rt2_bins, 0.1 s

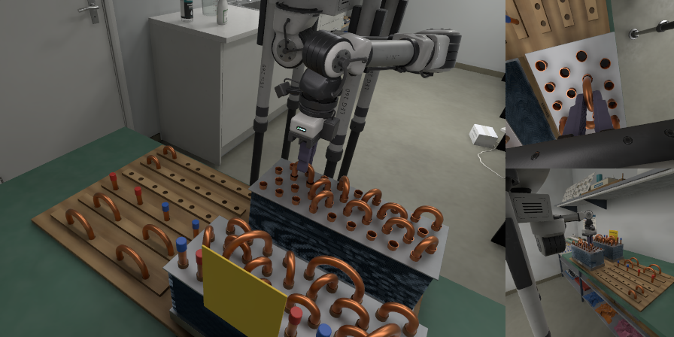R 585 225 213, 0 0 -100, -100 -1 0, 12. Base. Camera 1113 415 596, -69 -41 -59, -55 83 7

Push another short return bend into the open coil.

0 128 128 125 128 128 128 255 128 128 128
